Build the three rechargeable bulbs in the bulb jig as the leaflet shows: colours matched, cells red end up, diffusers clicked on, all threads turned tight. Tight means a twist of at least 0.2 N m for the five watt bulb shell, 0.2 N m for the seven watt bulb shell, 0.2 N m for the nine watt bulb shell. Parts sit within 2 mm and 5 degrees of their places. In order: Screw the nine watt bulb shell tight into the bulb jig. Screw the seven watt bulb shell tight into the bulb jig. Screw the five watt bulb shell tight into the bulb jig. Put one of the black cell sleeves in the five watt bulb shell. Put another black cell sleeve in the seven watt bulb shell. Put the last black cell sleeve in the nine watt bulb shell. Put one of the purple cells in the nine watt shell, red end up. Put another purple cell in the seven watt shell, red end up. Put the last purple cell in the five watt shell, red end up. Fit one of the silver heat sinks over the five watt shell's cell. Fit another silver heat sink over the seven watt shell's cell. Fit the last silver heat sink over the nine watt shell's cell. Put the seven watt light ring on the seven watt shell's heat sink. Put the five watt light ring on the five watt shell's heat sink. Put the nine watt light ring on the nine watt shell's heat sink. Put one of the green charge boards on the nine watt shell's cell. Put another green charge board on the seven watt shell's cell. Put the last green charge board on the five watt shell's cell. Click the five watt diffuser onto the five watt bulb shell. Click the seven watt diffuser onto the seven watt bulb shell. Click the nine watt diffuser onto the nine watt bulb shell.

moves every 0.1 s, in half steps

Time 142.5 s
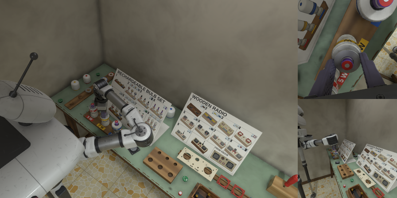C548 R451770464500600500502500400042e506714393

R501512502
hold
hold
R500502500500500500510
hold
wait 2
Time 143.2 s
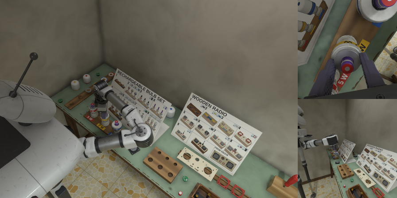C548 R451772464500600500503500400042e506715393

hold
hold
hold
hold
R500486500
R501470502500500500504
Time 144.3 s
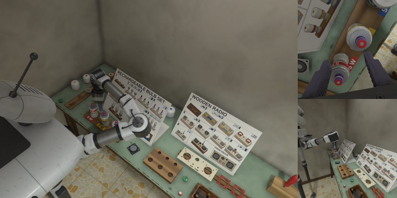C548 R446760474500600500503500400056e503708401

R446504601e463498615
R442508606e452500616
R442508606e445500609
R443508608502500499500e438504604
R441508609e430508601
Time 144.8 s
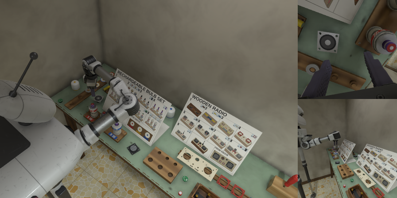C548 R430761503500600499503499400056e490708431

R441510609
R442516606
R448536598
R455558585502500499500
R468578560
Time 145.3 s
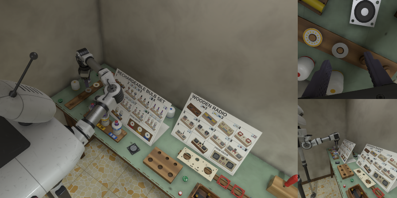C548 R415770529500600499503499400056e469714454

R482584536
R493566516
R499542505
R500520500
hold
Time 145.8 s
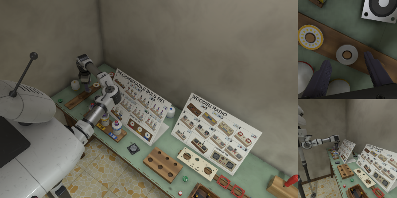C548 R414783532500600500502500400056e465721458

hold
hold
R498514501
R496530500
R496536500
R497532499
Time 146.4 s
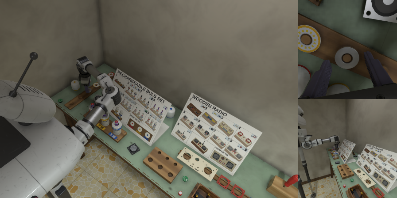C548 R413788532500600500502500400056e465724458

R500520500
R500508500
hold
R500500500500500500460
R500498500500500500460
R500498500500500500460
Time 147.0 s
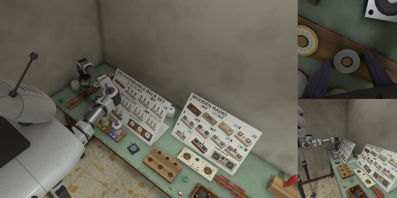C548 R413791532500600500502500400055e465725459

R500500500
R500500500500500500460
R500500500500500500490
R500500500500500500490
R500500500500500500490
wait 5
R500486500
R502466499
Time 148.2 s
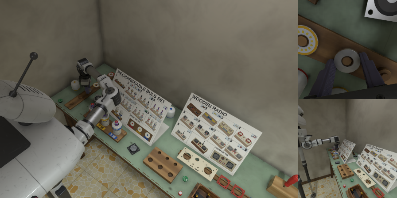C548 R413790532500600500502500400042e465724458

R506436494
R510412485
R523400464
R539406440
R555430417e572464432
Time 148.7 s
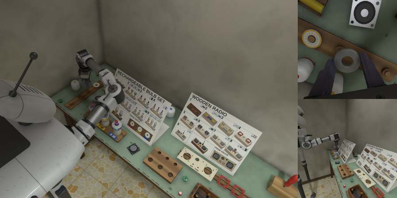C548 R418767524500600501503501400042e472712451

R564458400
R566482392
R568492391
R570496390
R569498388e566504387
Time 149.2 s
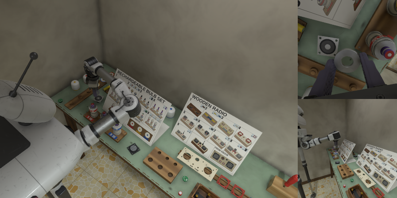C548 R436761496501600501503501400042e493707425

R569498388498500501500
R570498390
R570498390
R568498391498500501500e531518366
R563498398e521524370
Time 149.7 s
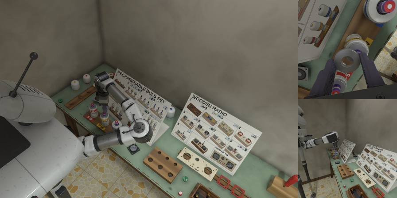C548 R455761466501600501503501400042e505709391

R556498409e508522384
R540498435498500501500
R523500461
R510500482
R504500495
